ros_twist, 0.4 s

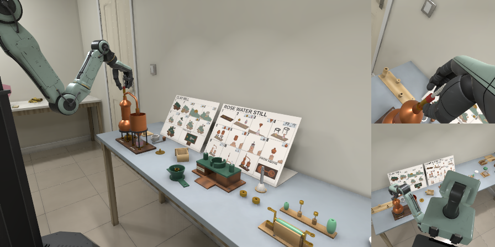R 323 493 353, 3 12 -99, 49 86 12, 29, tips 19 32 148, 31 80 150, 8 80 150, -13 49 78. Base. Camera 809 -779 486, -9 96 -27, 100 9 -1

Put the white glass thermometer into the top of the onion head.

twist: {linear: {x: 0.000, y: -0.002, z: 0.023}, angular: {x: 0.00, y: 0.00, z: 0.00}}
gripper: {position: 0.029}
thumb: {thumb_x: 0.000, thumb_y: 0.000, thumb_z: 0.000}
index: {index_x: 0.000, index_y: 0.000, index_z: 0.000}
middle: {middle_x: 0.000, middle_y: 0.000, middle_z: 0.000}
ring: {ring_x: 0.000, ring_y: 0.000, ring_z: 0.000}
cmd_vel: {linear: {x: 0.000, y: 0.000}, angular: {z: 0.000}}
